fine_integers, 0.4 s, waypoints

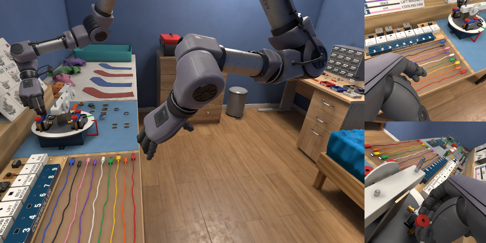R 350 -423 139, -8 9 -99, 31 95 6, 17, tips 14 31 123, 22 64 125, 5 62 124, -11 40 64, -27 38 58. L 180 211 269, -53 -26 -81, -77 55 32, 96, tips 15 12 123, 26 -105 124, 5 -106 125, -16 -106 122, -40 -102 103. Base. Camera 493 598 568, -60 -65 -46, -75 66 5
35010,-42311,13945,-4693,-30101,-1102,1657,1391,3114,12340,2195,6360,12488,500,6181,12443,-1136,4028,6440,-2713,3788,5782,18002,21060,26861,12495,-21782,-475,9600,1504,1199,12309,2592,-10543,12443,500,-10620,12530,-1612,-10634,12168,-3973,-10203,10318,0,0,0

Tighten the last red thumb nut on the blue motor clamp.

34928,-42127,13929,-16510,-25668,-369,85,1791,5214,11641,2091,5130,12105,500,5181,12043,-1137,4026,6048,-2716,3787,5434,17986,21071,26852,12498,-21783,-480,9600,1500,1194,12310,2592,-10540,12445,500,-10616,12531,-1612,-10633,12168,-3972,-10201,10319,2,1,2
